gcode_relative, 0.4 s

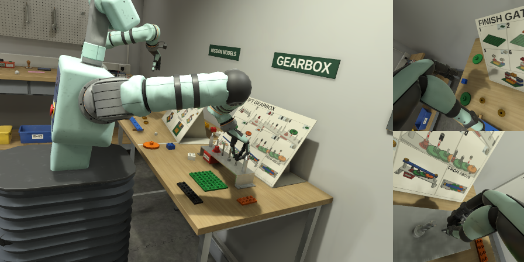R 556 -168 88, 0 0 -100, 76 -65 0, 6, tips 12 29 105, 21 44 106, 5 51 105. L 424 469 323, 0 0 -100, -57 -82 0, 81, tips 13 10 103, 18 -89 104, 3 -90 105. Base. Camera -63 -907 466, 47 83 -30, 88 -46 13

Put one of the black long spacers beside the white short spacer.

T1 G91 G1 X-0.1 Y-0.4 Z-9.5 A0.0 B0.0 C0.0 S0.0
